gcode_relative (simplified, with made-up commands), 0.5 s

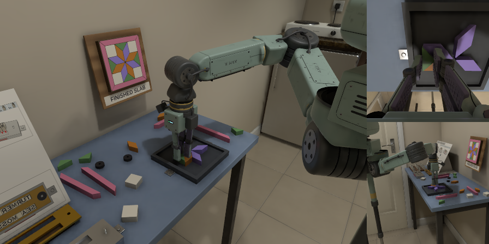R 571 135 47, 0 0 -100, 28 -96 0, 19. Base. Camera 71 487 486, 71 -51 -48, -58 -82 2

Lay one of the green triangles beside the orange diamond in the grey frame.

G91 G1 X0.0 Y0.0 Z0.0 A0.0 B0.0 C0.0 S34.4
